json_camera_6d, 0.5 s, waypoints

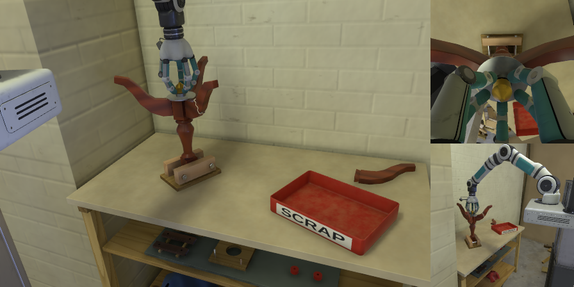R -109 -176 1113, 8 90 42, 94 7 -32, 37, tips 0 -26 146, 26 -9 147, 16 22 146, -15 21 147, -26 -9 147. Base. Camera 626, -8 -90 -42
{"arm": {"position": [-0.109, -0.176, 1.113], "rotation": [0.322, -0.425, 0.846, 0.943, 0.071, -0.324], "gripper": 0.037, "thumb": [0.000, -0.026, 0.146], "index": [0.026, -0.009, 0.147], "middle": [0.016, 0.022, 0.146], "ring": [-0.015, 0.021, 0.147], "little": [-0.026, -0.009, 0.147]}, "base": [0.000, 0.000, 0.000]}

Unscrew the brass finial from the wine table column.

{"arm": {"position": [-0.109, -0.176, 1.114], "rotation": [0.980, -0.149, 0.130, 0.180, 0.407, -0.895], "gripper": 0.037, "thumb": [0.000, -0.026, 0.146], "index": [0.026, -0.008, 0.146], "middle": [0.015, 0.022, 0.146], "ring": [-0.016, 0.022, 0.146], "little": [-0.026, -0.009, 0.146]}, "base": [0.000, 0.000, 0.000]}
